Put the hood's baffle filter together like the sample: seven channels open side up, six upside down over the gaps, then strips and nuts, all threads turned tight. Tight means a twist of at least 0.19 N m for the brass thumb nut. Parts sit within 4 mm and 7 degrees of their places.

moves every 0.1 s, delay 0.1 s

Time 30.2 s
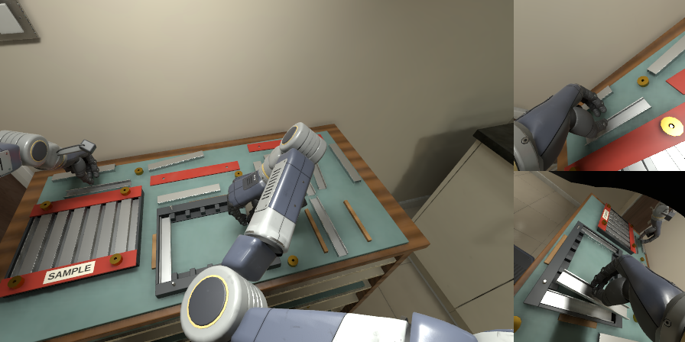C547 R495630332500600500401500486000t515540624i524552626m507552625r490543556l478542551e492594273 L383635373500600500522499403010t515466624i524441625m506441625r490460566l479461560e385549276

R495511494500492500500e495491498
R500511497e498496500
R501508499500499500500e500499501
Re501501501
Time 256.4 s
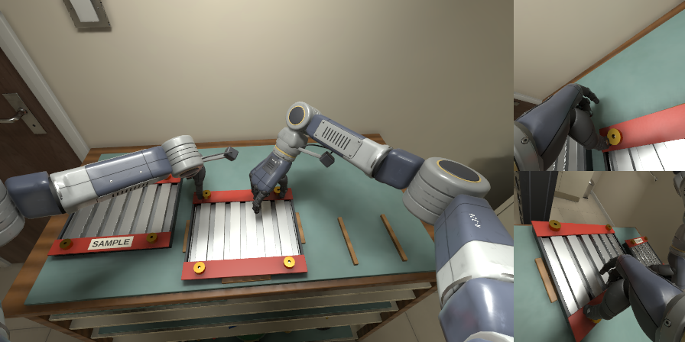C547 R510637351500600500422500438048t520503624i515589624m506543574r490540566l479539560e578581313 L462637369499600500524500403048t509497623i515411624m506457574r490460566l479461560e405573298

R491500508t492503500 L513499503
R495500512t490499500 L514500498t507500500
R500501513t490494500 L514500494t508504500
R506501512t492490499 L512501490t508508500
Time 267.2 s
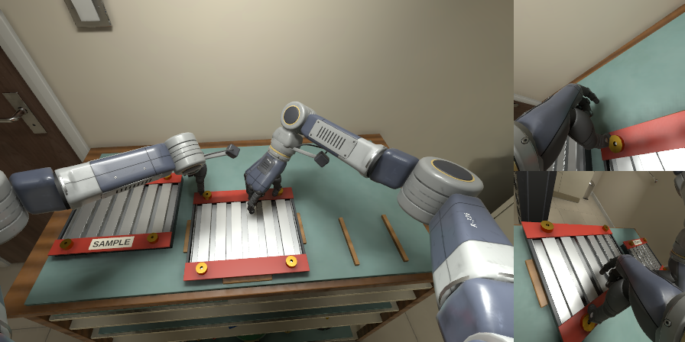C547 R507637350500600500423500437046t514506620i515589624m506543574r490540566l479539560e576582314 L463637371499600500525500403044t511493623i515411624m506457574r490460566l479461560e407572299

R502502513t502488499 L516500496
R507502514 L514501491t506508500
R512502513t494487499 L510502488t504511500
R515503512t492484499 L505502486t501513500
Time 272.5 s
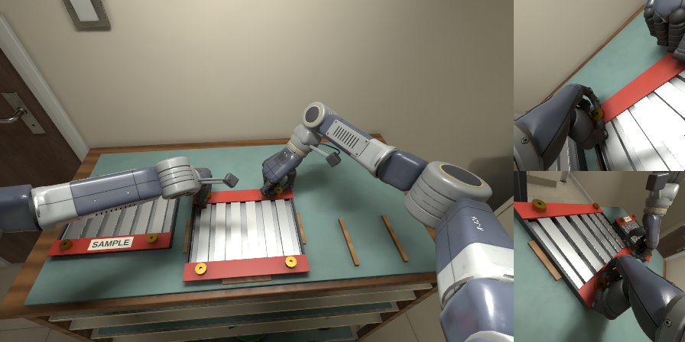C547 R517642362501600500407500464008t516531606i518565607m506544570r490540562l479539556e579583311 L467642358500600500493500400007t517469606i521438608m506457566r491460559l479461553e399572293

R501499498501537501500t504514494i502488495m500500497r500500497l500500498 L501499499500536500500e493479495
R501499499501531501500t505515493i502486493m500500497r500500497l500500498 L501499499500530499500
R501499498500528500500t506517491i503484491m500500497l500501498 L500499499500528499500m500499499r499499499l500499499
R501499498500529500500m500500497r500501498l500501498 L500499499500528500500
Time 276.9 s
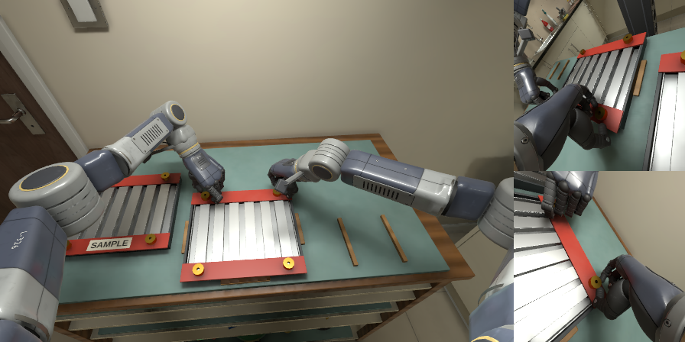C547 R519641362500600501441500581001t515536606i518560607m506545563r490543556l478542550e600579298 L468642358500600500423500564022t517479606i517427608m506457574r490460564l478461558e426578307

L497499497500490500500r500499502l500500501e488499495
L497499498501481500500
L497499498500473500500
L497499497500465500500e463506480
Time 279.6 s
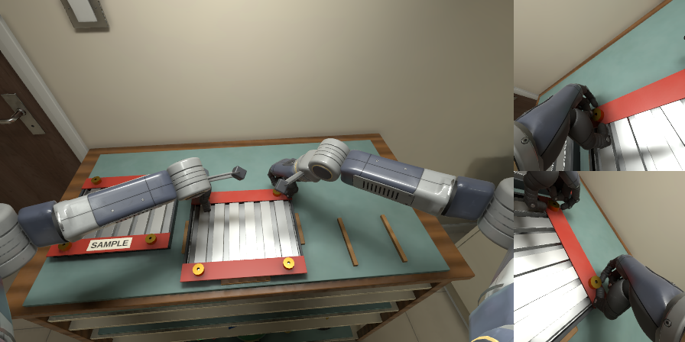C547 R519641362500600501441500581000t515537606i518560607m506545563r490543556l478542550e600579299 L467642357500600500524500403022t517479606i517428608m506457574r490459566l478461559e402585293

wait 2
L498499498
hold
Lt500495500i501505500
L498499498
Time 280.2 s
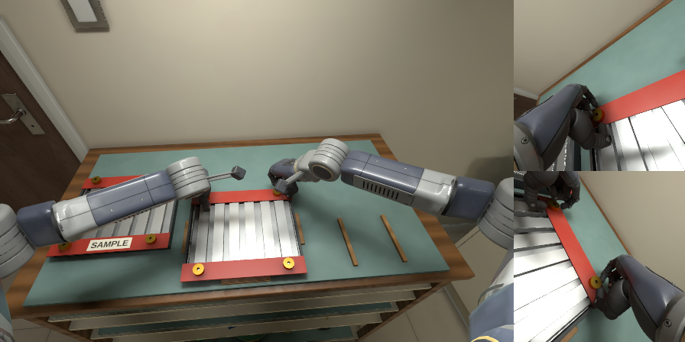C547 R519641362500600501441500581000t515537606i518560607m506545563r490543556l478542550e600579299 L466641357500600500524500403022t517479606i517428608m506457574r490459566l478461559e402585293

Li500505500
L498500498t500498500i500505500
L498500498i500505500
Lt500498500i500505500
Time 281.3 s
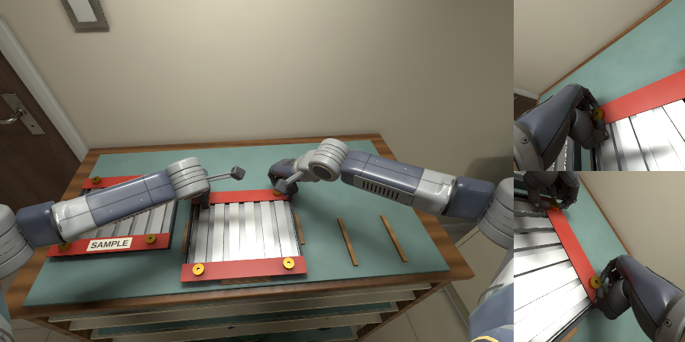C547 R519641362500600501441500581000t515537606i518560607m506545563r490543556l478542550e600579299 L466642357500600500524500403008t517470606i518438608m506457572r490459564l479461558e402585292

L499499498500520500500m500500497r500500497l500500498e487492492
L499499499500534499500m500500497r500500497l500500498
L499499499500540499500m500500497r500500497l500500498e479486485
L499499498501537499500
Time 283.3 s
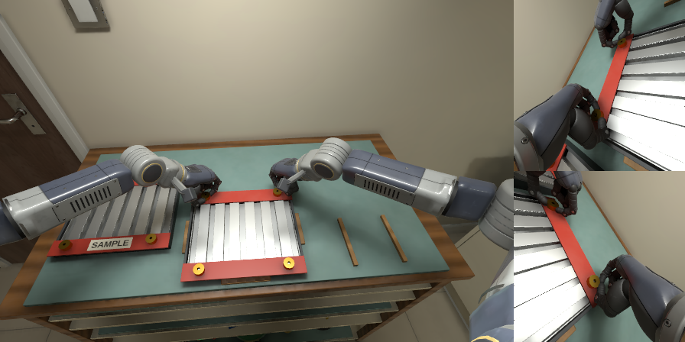C547 R521642363500600500441500580000t517544602i519555605m506545563r490543556l478542550e601579298 L467642357501600500433501426007t520469606i518439608m506455563r490457556l478458551e392577285

hold
Rt500499504i499498503m500499511r500497510l501497509
hold
R499499499t500491502i499506501m500500506r500499505l500499505 Lt498487494i503515492
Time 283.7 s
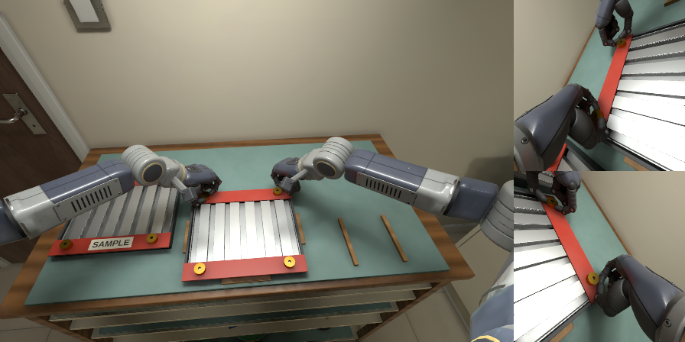C547 R522642364500600500440500580000t517544604i520554606m506544566r490542558l478541553e602580298 L467642358501600500433501426007t520469606i518439608m506455563r490457556l478458551e392578286

Rt500484501i498514500m500500502r500500502l500500502 Lt499495498i501505498
Rt500481500i498517499m500500502 Lt500501500i500499500
Ri498512500r500500502 Lt500502500i500498500
Lt499503499i500498499
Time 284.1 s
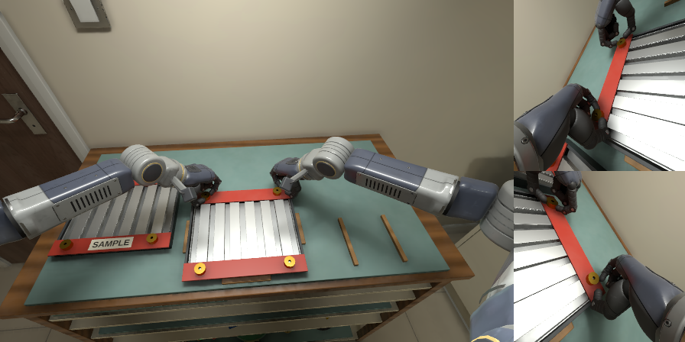C547 R522642364500600500440500580012t517528607i517567608m506543573r490540565l479539559e602580299 L467642358501600501433501426009t521470607i518437609m506455563r490457556l478458551e392577286

Lt499504500i500497499
Lt496509500i498490499m500501505r500500503l501502503
Lt496508500i499491500m500502507r500501504l501503504
L500499498t497503500i499495500m500502508r500502507l500501503
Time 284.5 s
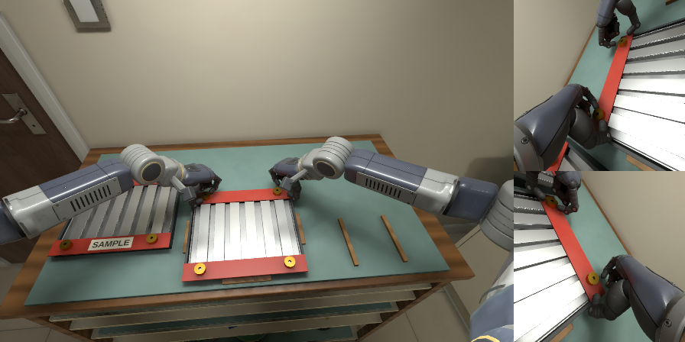C547 R522642364500600500440500580021t517522606i517572608m506543575r490540566l479539559e602579298 L467642358500600501433501426018t519476607i517432608m506455564r490457557l478458552e392577286

Lm500500506r500501504l500501502
Lt500498500i500501500r500500504l500500502
Lm500499502r500500502
R499500498500499500500 Lr500500502l500500502
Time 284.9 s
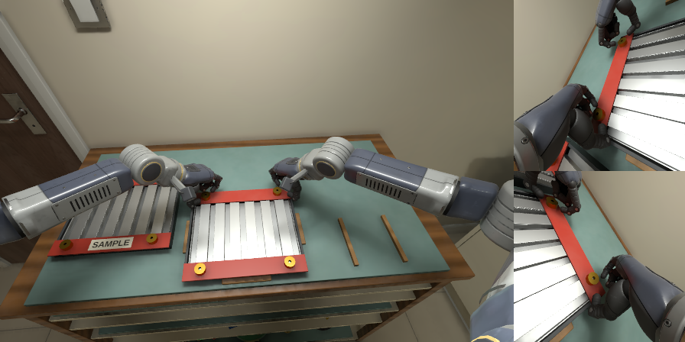C547 R522642364500600500440500580021t517522606i517572608m506543575r490540566l479539559e602580298 L467641358500600500433500426022t517479607i517427608m506456573r490459563l478460556e392577286

R492500493500495500500 L500500499500497500500m500500501r500500502
R486499489500489500500 L500500498500493500500l500500502
R489499491500480500500e497493505 L500499498500488500500r500501501
R496499497500472500500e497496504 L500499498500483501500l501500501
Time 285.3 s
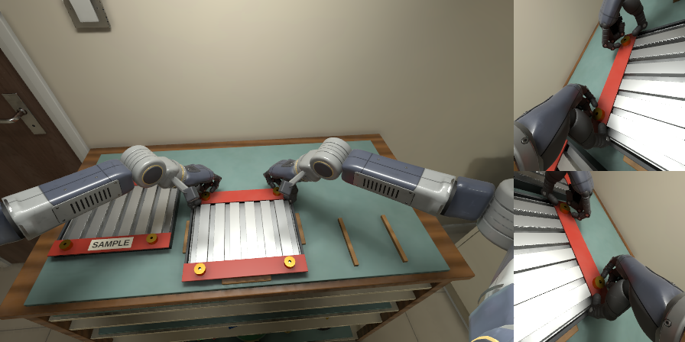C547 R518642361500600500431500572021t517522606i517572608m506543575r490540566l479539559e601580299 L466642358500600500439500421021t517478607i517428608m506456574r490459566l478460558e392577286

R500499500500467500500e492509504 L500500498500480501500l501500501
R500500500500464501500 L501500499500479500500
R499500499500470501500 L501499499500482500500
R499499498500480500500 L500499499500488500500e504502504
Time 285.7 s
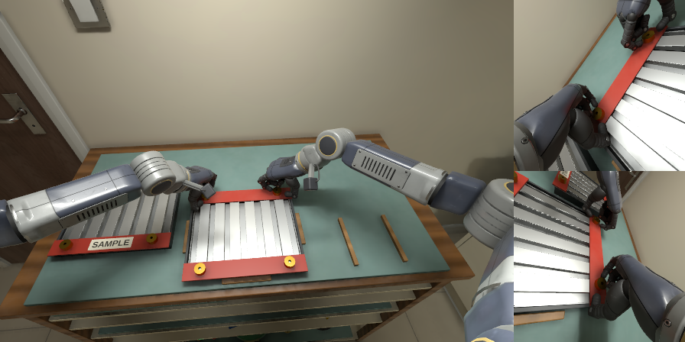C547 R517642361500600500405500531021t517522606i517572608m506543575r490540566l479539559e598582301 L466642358500600500464500407021t517478607i517428608m506456574r490460566l479460559e393577287

R500499499501490500500 L500499499500494500500
R500499499501496500500
hold
hold
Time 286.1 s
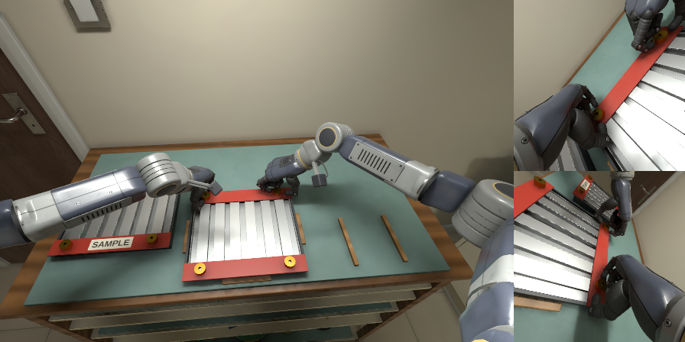C547 R517642361500600500402500518021t517522606i517572608m506543575r490540566l479539559e596584302 L467641358500600500472500404021t517478607i517428608m506456574r490460566l479460559e394578288

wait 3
L501500499
hold
hold
Rt499501500i500498500 Lt500498500i500502500
R499500500t500505500i501495500 L498499500t500495500i500505500
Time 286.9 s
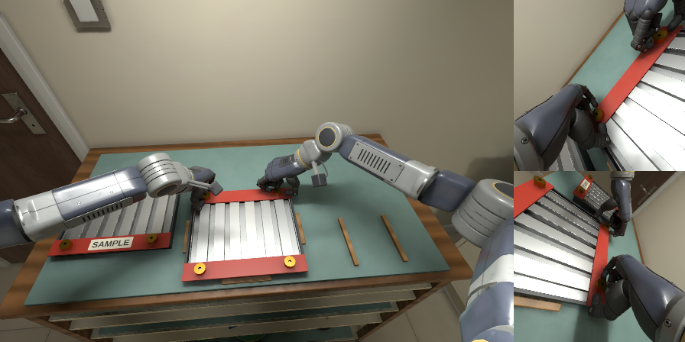C547 R517642361500600500402500518021t517522606i517572608m506543575r490540566l479539559e596584302 L467642358500600500472500404021t517478607i517428608m506456574r490460566l479460559e394578288

Ri501495500
R499499500i501495500 Li500505500
Ri500495500 Li501505500
Rt500501500i500495500 Lt501499500i501505500
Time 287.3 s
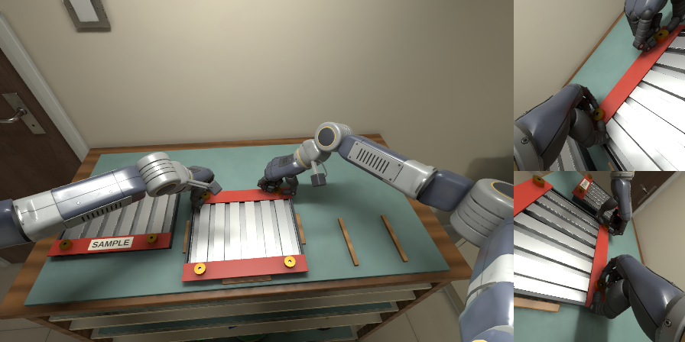C547 R517642361500600500402500518013t517527606i518566608m506543575r490540566l479539559e595584302 L466641358500600500472500404014t517473607i517433608m506456574r490460566l479460559e394578288

Rt500502500i500500499 Lt501498500i501505500
Rt500503500i500501499 Lt501496500i499500500
Rt500504500 Lt500498498i500503498
Lt500491496i502510495m500500498r500499498l500500498
Rt501505497i501493497m500500498r500500499l500500499 Lt501484492i503517491m500500497r500500497
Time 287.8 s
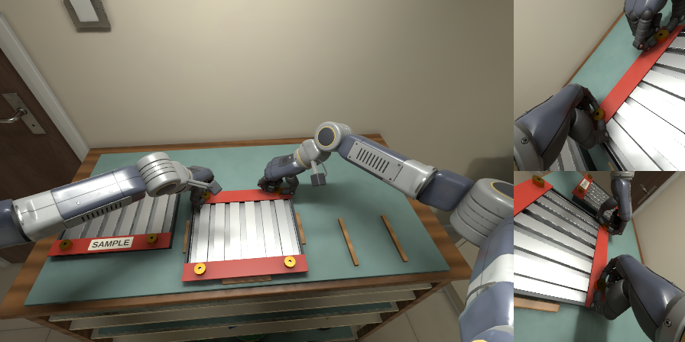C547 R517642361500600500402500518010t517530607i517566608m506543575r490540566l479539559e595584302 L466641358500600500472500404011t518472607i518436608m506456574r490460566l479460559e394578288

R500499499500503500500t502512494i503486493m500500497r500500497l501500497e501495501 L501500499500502500500t502482492i504518490m500500497r500500497l501500497
R500499498500515500500t502517491i504482490m500500497 L501499498500514500500t502482491i504518490m500500497r500500497
R501499498500527500500m500500497r500500497l501501497 L501499498500528500500t502481491m500500497r500500497l501499498e495483499
R500499497500532500500t502518491i500482490m500500497r500500497 L501499499500533500500m500500497r500500497l500500498
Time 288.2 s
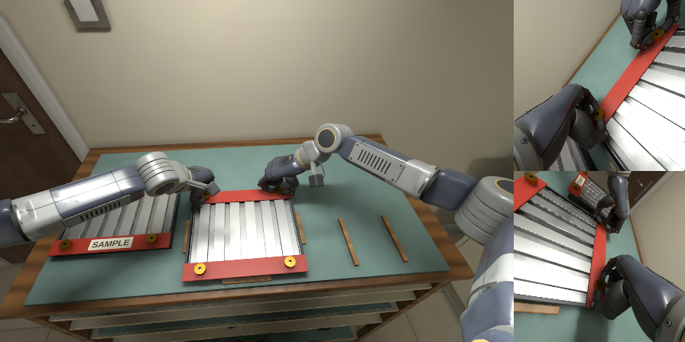C547 R517642361500600501404500527008t518531606i521564607m506543572r490540564l479539557e597582302 L466642358500600500464500407008t519470606i518438607m506456570r490460562l479460556e394577287

R499500496500532500500m500500497r500500497l500500498e507491497 L502499499500533499500t498482491m500500497r500500497l500500498
R499499497500529501500t505518490m500500497r500500497l500500498e503506496 L504499498501530498500
R500499500500519501500 L505498496501520499500i504519489m500500497r500499497l500499498
Rt510519490m500500497r500501497l500501498
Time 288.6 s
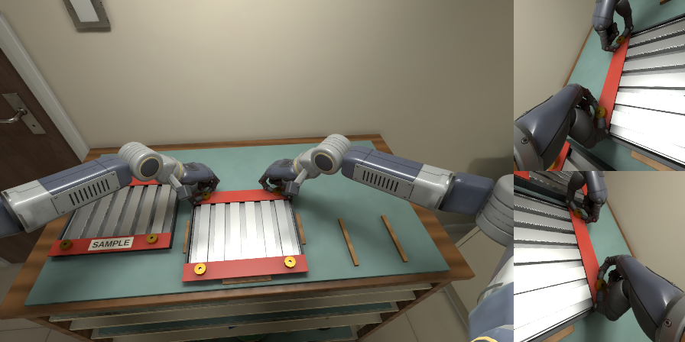C547 R517642361500600500426500567007t511531606i523564608m506544568r490540560l479540554e601579299 L466642359500600501426500433006t520468606i518438608m507456567r490460559l479460554e393575287

Li504518489m500500497l500499498
Rt511519490i499482489m500500497l500501498 Lm500499498r499499499
Rt508515493i498485492 Lt499488494i503514492
Rt503505498i500495498m500500501l500500501 Lt499496498i501506498m500500501r500500501
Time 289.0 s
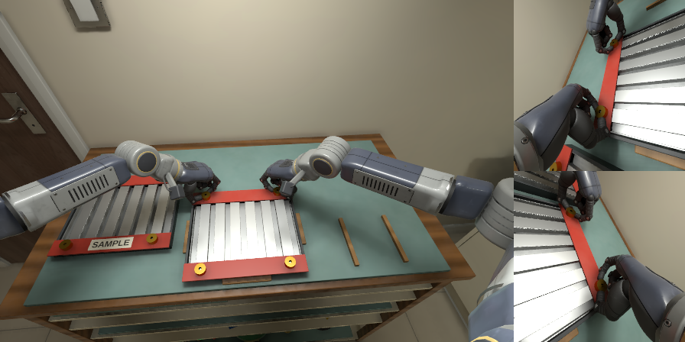C547 R517641360500600500429500571008t511531606i521564608m506544565r490541558l479541552e601580299 L466642359500600501422501437006t520468606i518438608m507456563r490459557l478459551e393576286

Rt500499500i504500500r500500501 Lt500501500i500499500r501501501l500500501
R502500501t499498500i503502500 Lt500502501i500499500
Rt498496501i501504500 Lt500503500i500498499
Rt499496500i501505500 L503500497t500504501i500498499
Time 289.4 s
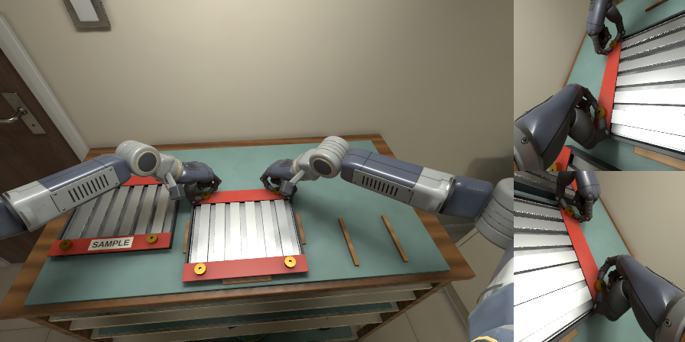C547 R517641361500600500430500571010t512529607i522564608m506544565r490541558l478541553e601580299 L466641359500600501422501438010t520470607i517435609m507456564r491459558l478459552e393576286

Rt501490500i498511499m500500504r500500502l500500502 Lt498509500i499491499m500501505r499500503l501502503
Rt503490501m500500506r500500504 Lt497509499i499492499m500500506r499501504l500501503
Rt504494500i496506500m500500506l501498503 Lt498504499i500496499m500500506l500500503
Ri496501500m500500504r499500503l501499504 Lt499500499m500500505r500500505l500500503
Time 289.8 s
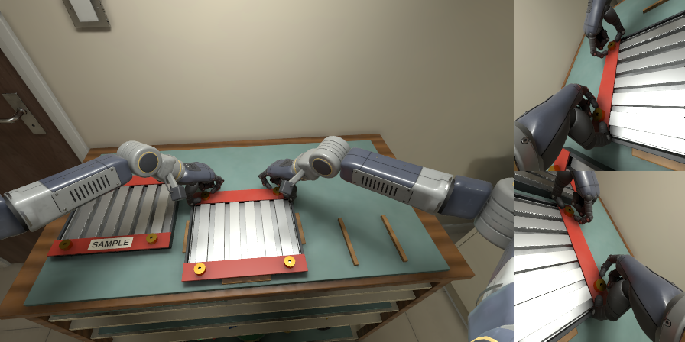C547 R517641361500600500430500571025t512519607i521575608m506543569r490541560l478541554e600580299 L467641358500600501421501438022t518479607i517428608m507456568r490460560l479460555e393577287

Rt502500499i497500500m500500503l500499504
Rt502500499r500500502l500500502 Lm500500502r500499503
R500497499i499500500r500500502l500500501 L500499499500499500500m500500501l500500502
R500493499 L500499498500494500500r500500501
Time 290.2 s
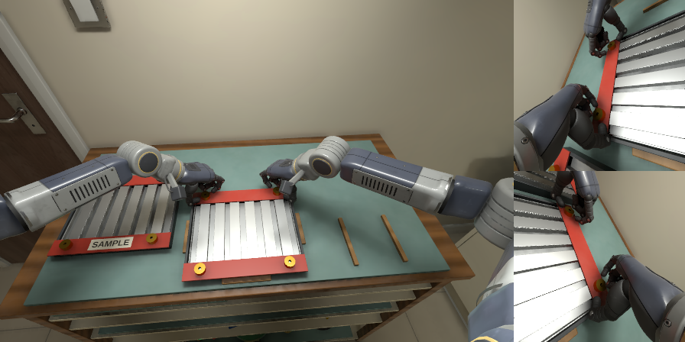C547 R517642361500600500430500572027t516518607i517576608m506543574r490541564l478539559e601580299 L467641358500600501421500438022t517479606i517428607m507456573r490460565l478460557e393577287

R500490499 L500500498499488500500
R500487499r500499501 L500500498499479501500l501501501e500497501
R500484499 L501500498500472501500e501514497
R500484498 L500499498501475500500
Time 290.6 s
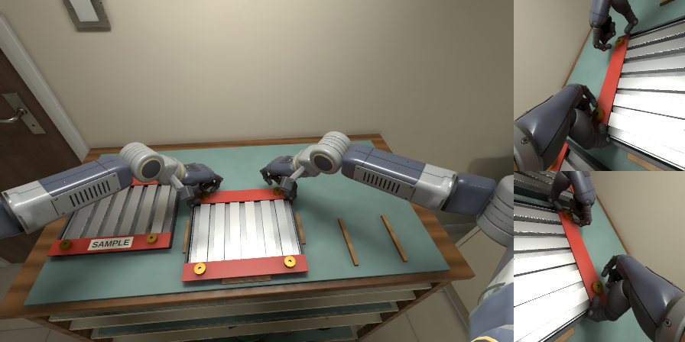C547 R517638361500600500430500572027t516518606i516576608m506543574r490541565l478539559e601578300 L467641358500600499434499425022t517479606i517428607m506457574r490460566l478460559e393575287

R500487498 L499498499501482499500
R500493499 L499499500500490500500
hold
R500499499
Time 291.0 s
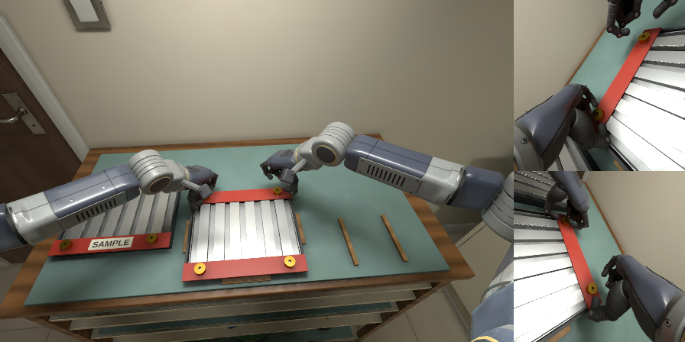C547 R517633361500600500430500572027t516518606i516576608m506543574r490540566l478539559e601576300 L467641358500600500458500409022t517479606i517428607m506457574r490460566l479461560e393579286

R500499499
Lt500496500i500503501
Lt500495500i500504501
L500500499i500505500
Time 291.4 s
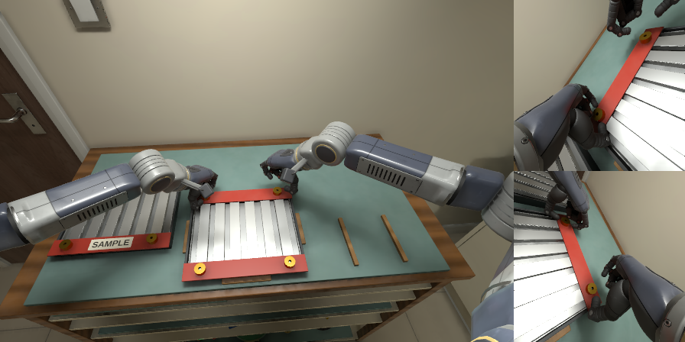C547 R517632361500600500430500572027t516518606i516576608m506543574r490540566l478539559e601576300 L467641358500600500458500409019t517477606i517429608m506457574r490460566l479461560e393579286

Lt500497500i500505500
Li500505500
Lt501498500i501505500
Lt501498500i501505500
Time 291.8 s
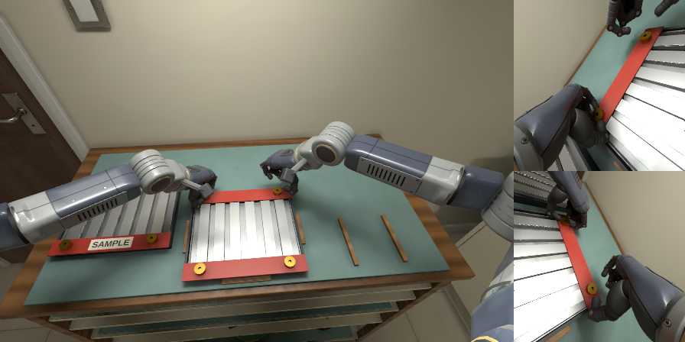C547 R517633361500600500430500572027t516518606i516576608m506543574r490540566l478539559e601576300 L467642358500600500458500409012t517473607i517435608m507457574r490460566l479461560e393579286

Lt500496498i501505497m500500499r500500499l500500499
Lt501490495i502510494m500500497r500500497l500500497
Lt501484493i503515491
Lm500500497r500500497l501500497
Lt501484493i503516491m500500497r500500497
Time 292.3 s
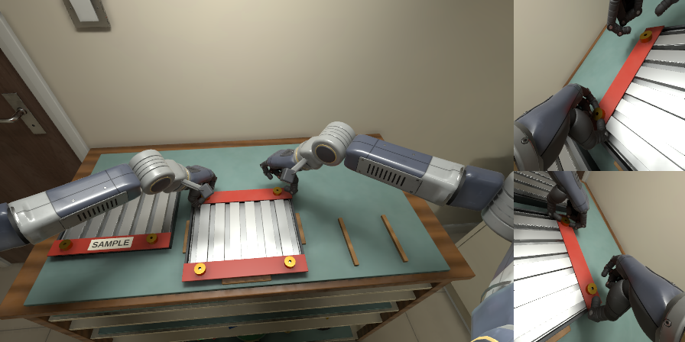C547 R517633361500600500430500572027t516518606i516576608m506543574r490540566l478539559e602576300 L466642358500600500458500409009t518471606i518437607m507456571r490460563l479461557e393579286

Lm500500497r500500497l501499498
Lt501482491i503519490m500500497r500500497l500500498
Lm500500497r500500497l500500498
hold
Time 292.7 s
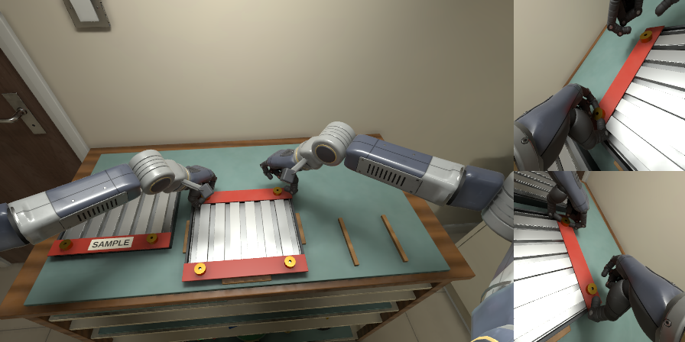C547 R517633361500600500430500571027t516518606i516576608m506543574r490540566l478539559e602576300 L466642358500600500458500409008t518470606i518437607m507456567r490460560l479461554e393580286

Lm500500497r500499498l500499498
hold
hold
Lm500499499r499499499l500499499
L501500499500502500500
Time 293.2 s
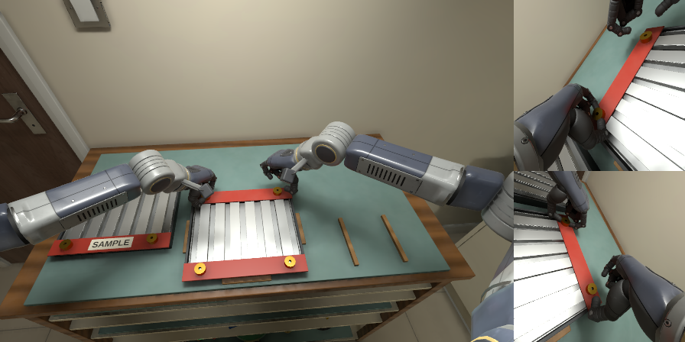C547 R517633361500600500430500571027t516518606i516576608m506543574r490540566l478539559e602576300 L466642358500600500458500409008t518470606i518437608m507456564r490459557l479460552e393580286

L501500499500513500500
L501500499500526500500r500498499l500499499
L502499499500532500500
L503499498500532499500
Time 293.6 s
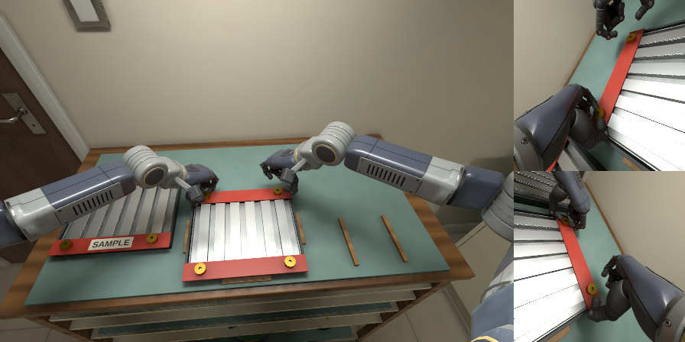C547 R517633361500600500430500572027t516518606i516576608m506543574r490540566l478539559e602576300 L466642359500600500437500422008t518469606i518438608m507455563r490458556l478458551e393579285

L504498496500522499500
hold
hold
L502499497500501500500
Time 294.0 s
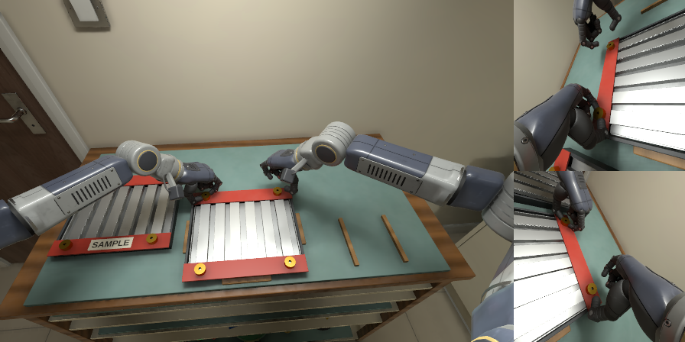C547 R517633361500600500430500572027t516518606i516576608m506543574r490540566l478539559e602576300 L466642358501600500420500440008t519469606i518438608m507455563r490457556l478458550e394581285

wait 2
L502499497500514501500
L503499497500525500500e511507509
L502499497500519500500
L502499497
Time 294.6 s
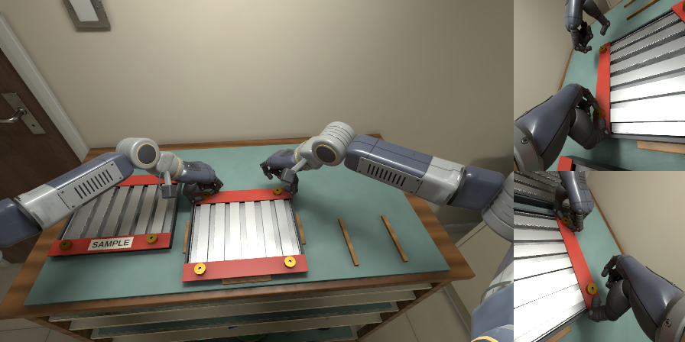C547 R517633361500600500430500572027t516518606i516576608m506543574r490540566l478539559e602576300 L467642358500600500411500455008t520469606i518438608m507455563r490457556l478458550e396583287

L502499497500502500500
hold
L501499497500504500500
L502499497500517501500
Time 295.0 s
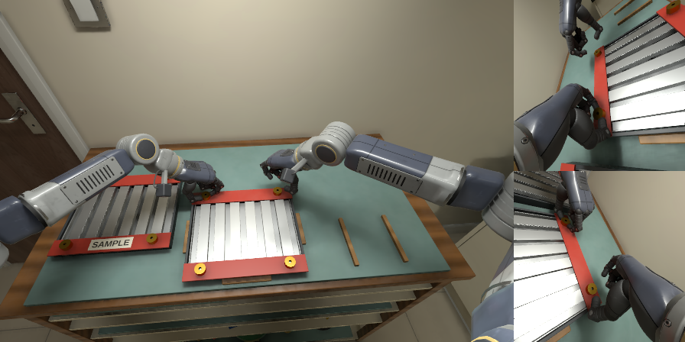C547 R517632361500600500430500572027t516518606i516576608m506543574r490540566l478539559e602576300 L467642358501600500408501461008t521469606i518438608m507455563r490457556l478458550e397583288

L502499498500529500500t497484491i504519488
L502499497500523500500
L501499497500510500500
hold
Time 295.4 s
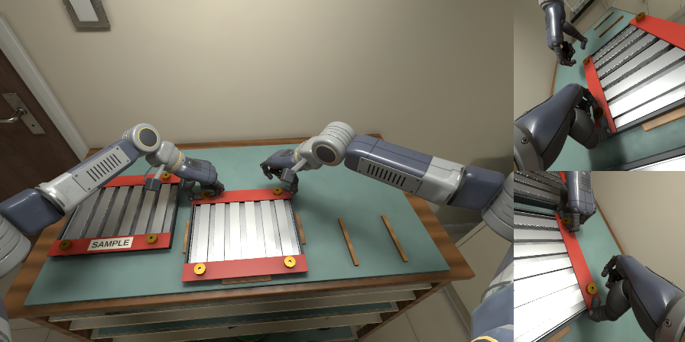C547 R517633361500600500430500572027t516518606i516576608m506543574r490540566l478539559e601576299 L467642358501600500401501487008t524470606i518438608m507455563r490457556l478458550e401585291

Lt493483491
Lt498485494i503516490
Lt499493497i501508496
Lt501500500i500500501
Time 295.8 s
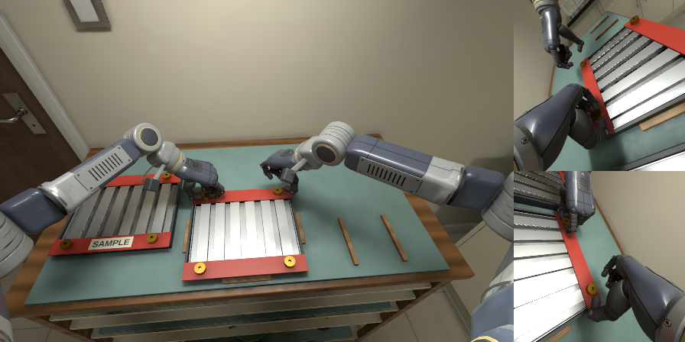C547 R517632361500600500430500572027t516518606i516576608m506543574r490540566l478539559e601576300 L467642358501600500400501490007t520469606i518439607m507455563r490457556l478458550e402585292

Lt501502500i500499500
Lt500503500i500498499
Lt500504499i500497499
Lt498509500i499491499m500501504r500501502l500501501
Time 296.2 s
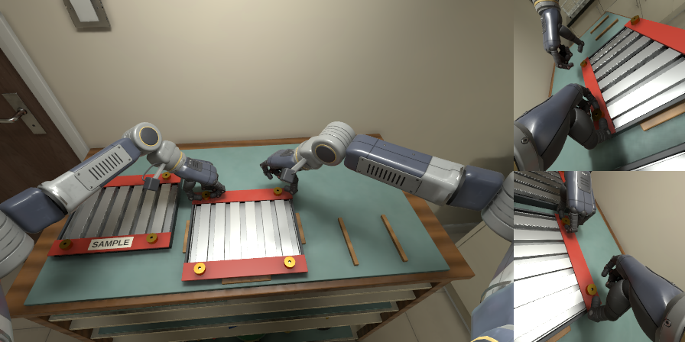C547 R517633361500600500430500571027t516518606i516576608m506543574r490540566l478539559e601576300 L467642358501600500400501490011t522471607i518436608m507455563r490457556l478458550e402585292

Lt496508501i498490500m500501507r500502506l501502505
Lt496503500i499494500m500501507r500501505l500502504
Li499499501m500500506l501501505
Li500501500m500500504r500500502l501501504
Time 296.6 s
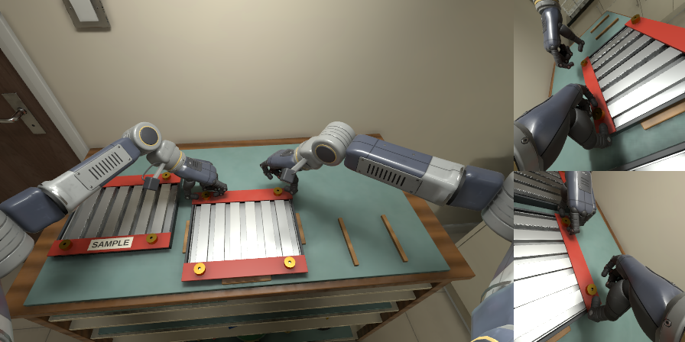C547 R517633361500600500430500571027t516518606i516576608m506543574r490540566l478539559e601576300 L467642358500600500400500490023t518480607i517426607m507457569r490459561l478460554e402585292

Lr500500502l501501504
L500499499m500500502r500500502l500500502
L500499499500495500500r500500502l500500501e498497500
L500499499500488500500r500500502l500500501e493497495
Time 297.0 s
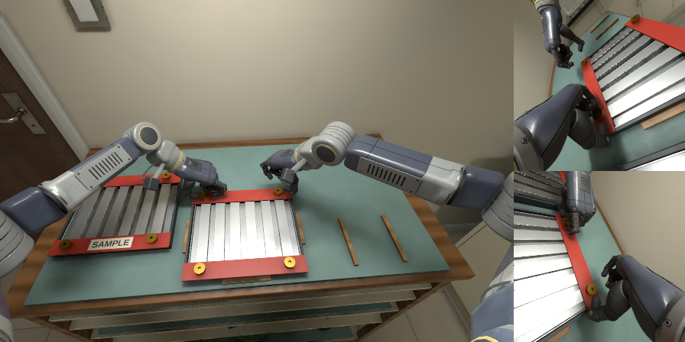C547 R517632361500600500430500571027t516518606i516576608m506543574r490540566l478539559e601576300 L467642358500600500400500490022t517479606i517427607m507457574r490459563l479461559e402585292

L499500499500477501500
L499500498500467501500r500501501
L499499498500462500500r500501501e483487488
L499499498500463500500
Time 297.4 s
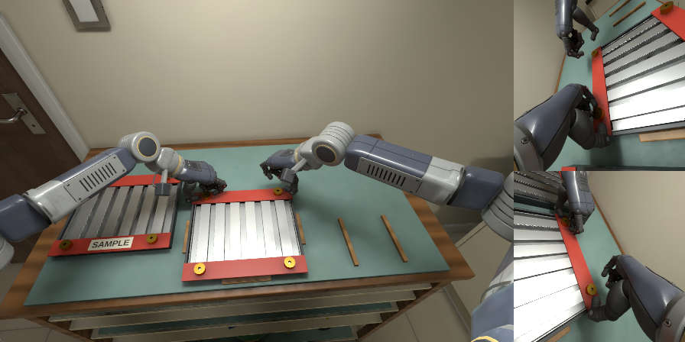C547 R517633361500600500430500571027t516518606i516576608m506543574r490540566l478539559e601576300 L467642358499600500409499459021t517478606i517427607m507457574r490459565l478461560e396583288

L500500498500465500500e494495495
L501500498500470500500e500515494
L500499499500476500500
L499499500500484500500
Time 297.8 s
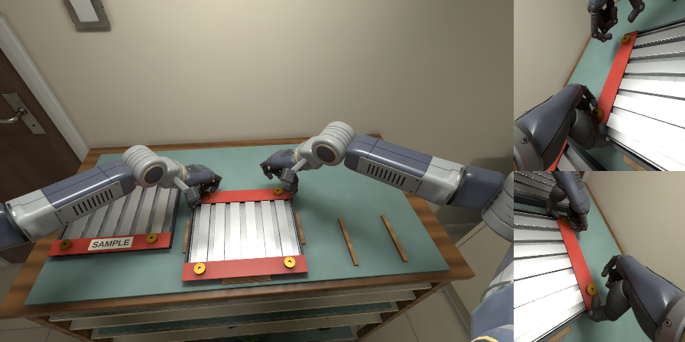C547 R517633361500600500430500572027t516518606i516576608m506543574r490540566l478539559e601576300 L467642358500600500441500419021t517478606i517427607m507457574r490460566l479461560e393582285

L500500499500493500500
L500500499500498500500
hold
hold
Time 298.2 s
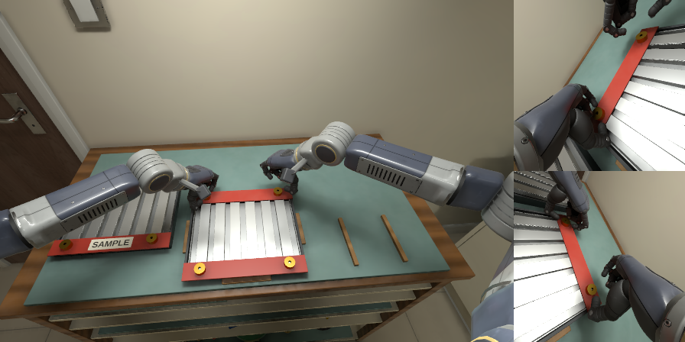C547 R517633361500600500430500571027t516518606i516576608m506543574r490540566l478539559e601576300 L466642358500600500453500411021t517478606i517427607m507457574r490460566l479461560e393583285

L501499499t500495500i500505500
hold
Li500505500
Li500505500
Lt500499500i500505500
